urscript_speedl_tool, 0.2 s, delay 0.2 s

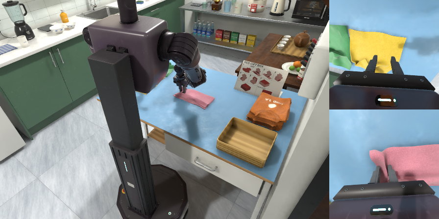R 76 919 1329, 8 99 11, 80 0 -59, 21. L -207 807 1420, 7 99 12, -48 14 -87, 39. Base. Camera 1739, -4 63 77, 100 6 0

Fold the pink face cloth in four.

speedl(in_tool([0.002, 0.012, 0.004, 0.01, 0.01, 0.00]), a=5) # right
rq_move(239) # right
speedl(in_tool([0.000, 0.000, 0.000, 0.00, 0.00, 0.00]), a=5) # left
rq_move(165) # left
set_base([0.000, 0.000, 0.00])
